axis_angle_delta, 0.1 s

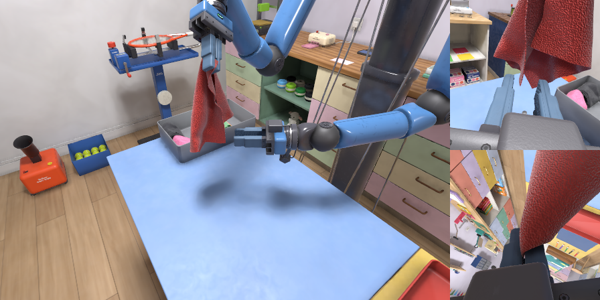R 581 -62 423, 43 60 -67, -81 -7 -58, 7. L 521 -41 220, 76 -64 -5, -64 -77 0, 27. Base. Camera 850 402 607, -42 -66 -62, -83 56 -3

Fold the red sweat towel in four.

right position: 0.0 0.0 0.0; gripper: 0.7
left position: 0.9 -0.8 -0.1; rotation: 0.34 -0.22 -0.92 0.1; gripper: 2.4
base: 0.0 0.0 0.0
